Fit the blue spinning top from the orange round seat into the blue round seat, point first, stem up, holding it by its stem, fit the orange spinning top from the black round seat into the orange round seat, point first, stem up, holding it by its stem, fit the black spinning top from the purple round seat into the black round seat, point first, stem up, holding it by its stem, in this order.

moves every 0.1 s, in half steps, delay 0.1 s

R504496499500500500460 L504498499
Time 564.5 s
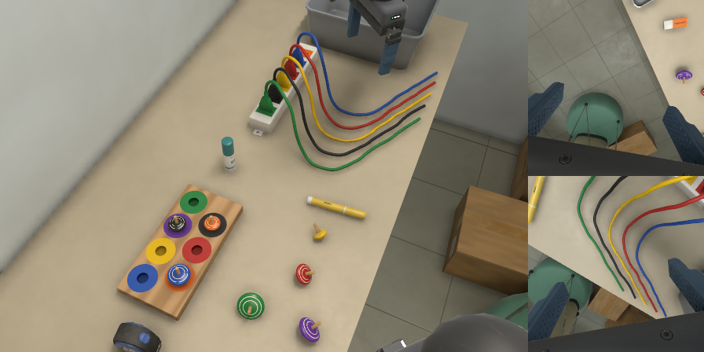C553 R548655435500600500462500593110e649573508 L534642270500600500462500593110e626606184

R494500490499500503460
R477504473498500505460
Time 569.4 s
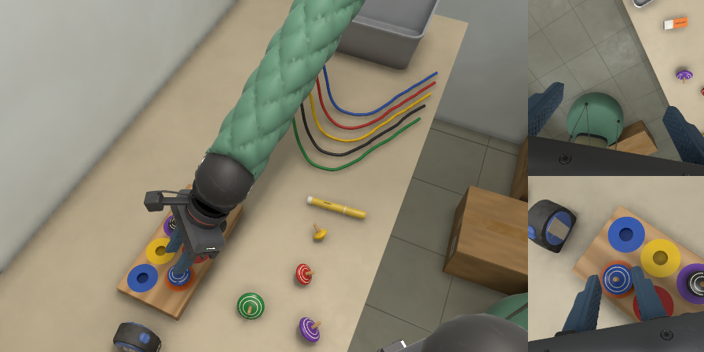C553 R458696346454587481462500593034e560578433 L534642270500600500462500593110e626605184

R500528494
R503520497
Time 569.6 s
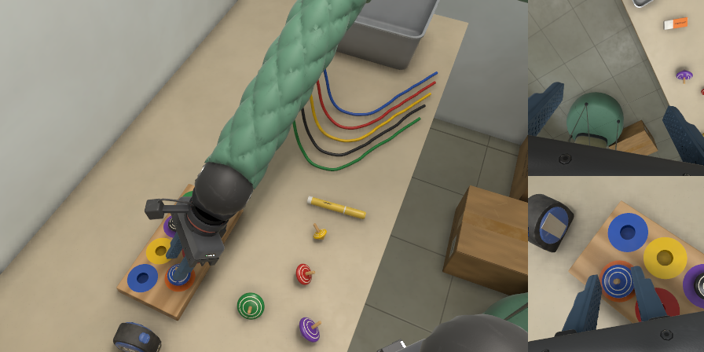C553 R457700345454587481462500593034e559580431 L534642270500600500462500593110e626605184

R504512499
hold
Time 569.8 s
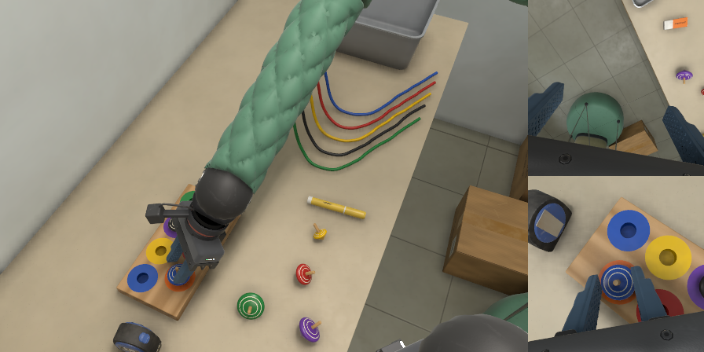C553 R457702345454587481462500593034e558581430 L534642270500600500462500593110e626605184

hold
hold
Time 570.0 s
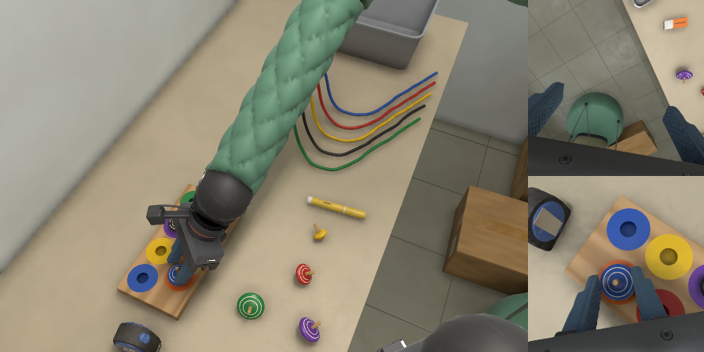C553 R457703345454587481462500593034e557581430 L534642270500600500462500593110e626605184

R504496499500500500466
hold
hold
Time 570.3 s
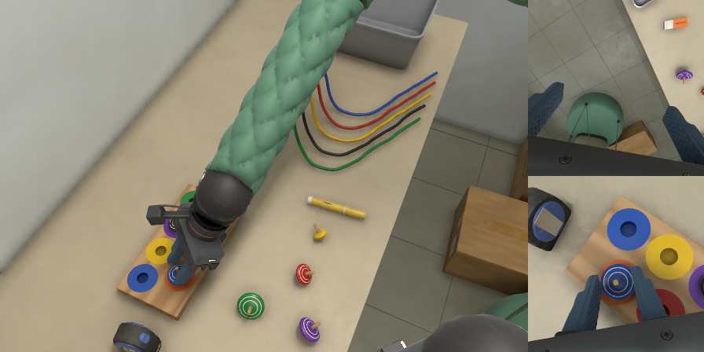C553 R457703344454587481462500593033e557581429 L534642270500600500462500593110e626605184

hold
hold
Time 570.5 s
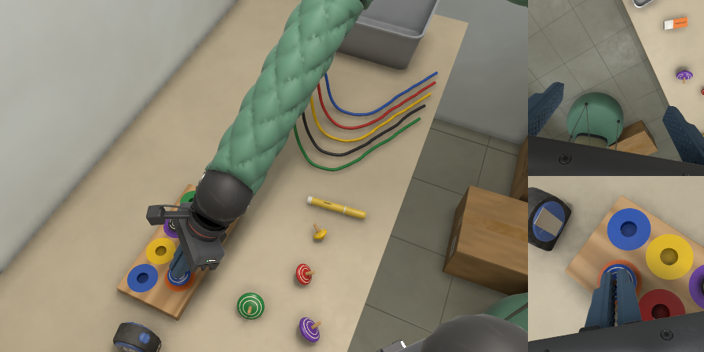C553 R457703344454587481462500593005e557581430 L534642270500600500462500593110e626605184

hold
R502488499
R500470500
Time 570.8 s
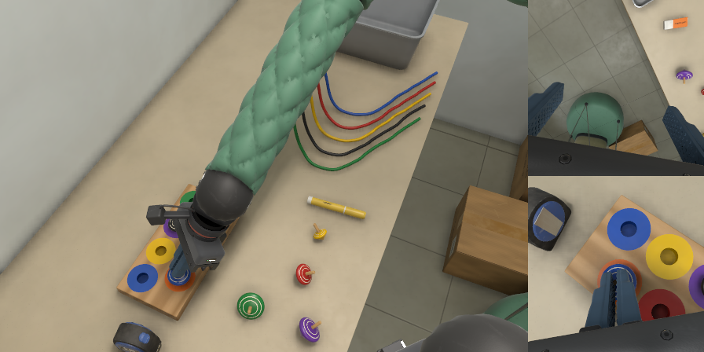C553 R457703344454587481462500593005e557581430 L534642270500600500462500593110e626605184

R491458499
R476458499
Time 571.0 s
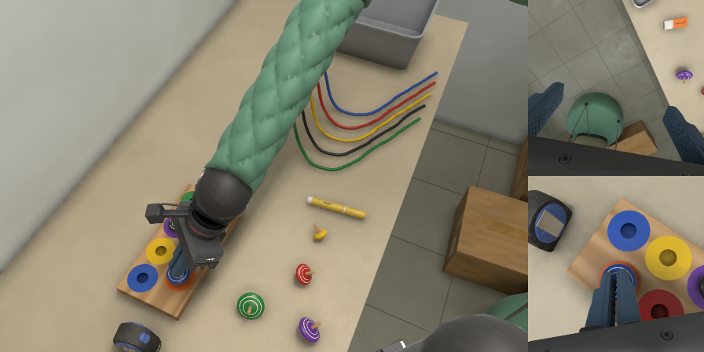C553 R457702345454587481462500593005e558581430 L534642270500600500462500593110e626605184

R459470499
R442484499
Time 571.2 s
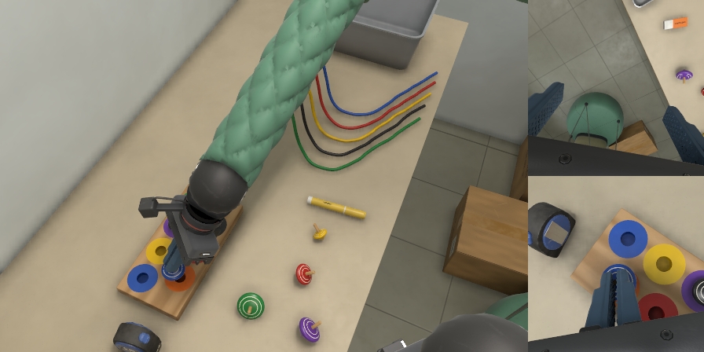C553 R455696344454587481462500593005e558580431 L534642270500600500462500593110e626605184

R439498498
R451510500
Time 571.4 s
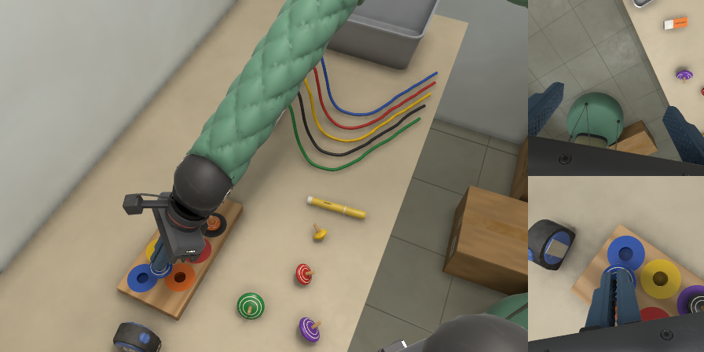C553 R448695344454587481462500593005e557583429 L534642270500600500462500593110e626605184

R470514501
R485512499
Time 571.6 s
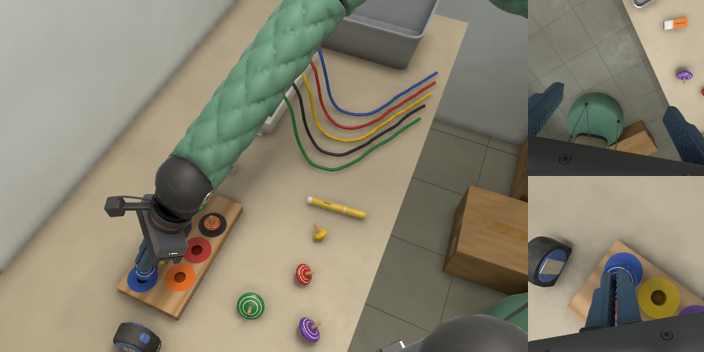C553 R442696344454587481462500593005e555587427 L534642270500600500462500593110e626605184

R497508499
hold
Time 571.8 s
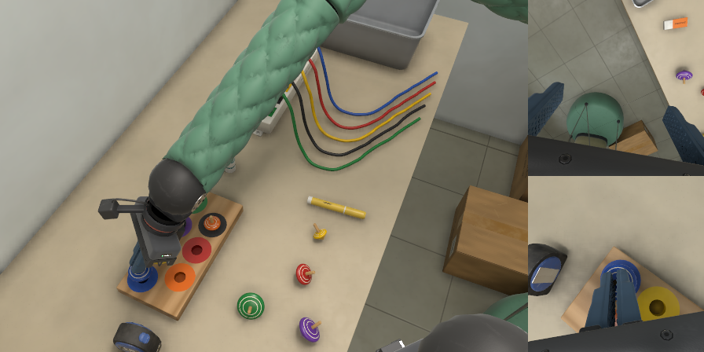C553 R440698345454587481462500593005e554589426 L534642270500600500462500593110e626605184

hold
R502496499
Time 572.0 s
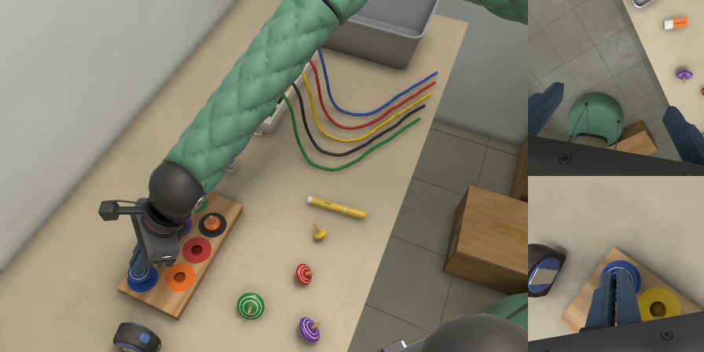C553 R440699345454587481462500593005e553589426 L534642270500600500462500593110e626605184

hold
R502502499
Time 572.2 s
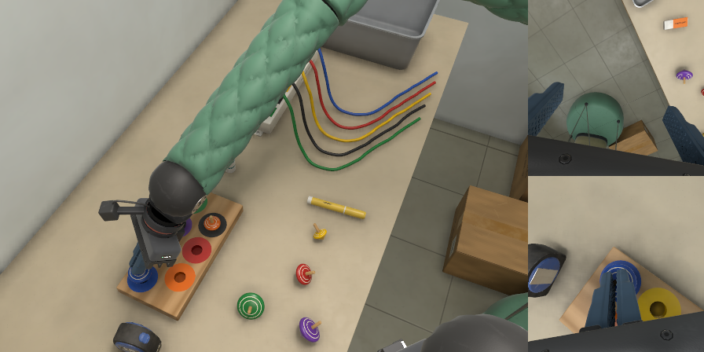C553 R440699344454587481462500593005e553589426 L534642270500600500462500593110e626605184

R504512499e486522475
R504518499e485522472
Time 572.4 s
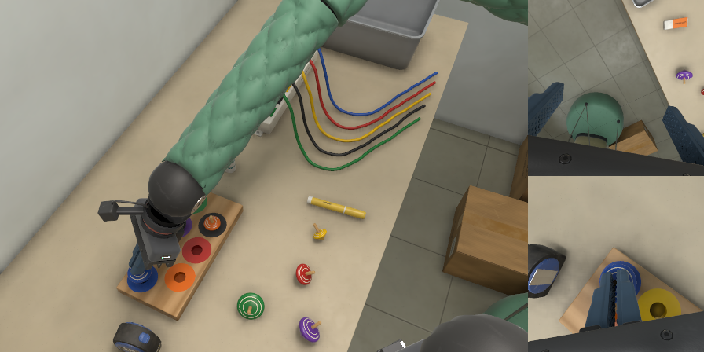C553 R440699344454587481462500593005e553589425 L534642270500600500462500593110e626605184

R504514499e487518471
R502508499
